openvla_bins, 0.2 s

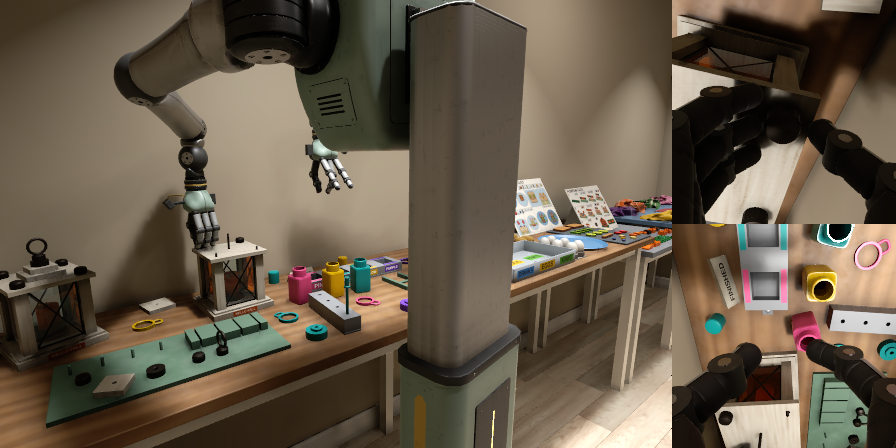R -39 -111 1161, 3 98 18, 61 12 -78, 29, tips 0 -24 145, 23 102 129, 0 23 146, -23 101 131. L -386 48 1078, 2 98 18, -73 -11 68, 31, tips 0 25 145, 23 -23 147, 0 -23 147, -23 -22 146. Base. Camera 426, -2 -98 -18

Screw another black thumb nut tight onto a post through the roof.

128 128 128 128 128 128 60 128 128 128 128 128 128 128 128 128 128 128 128 128 128 128 126 40 112 61 128 128 128 128 128 128 128 128 128 128 128 128 128 128 128
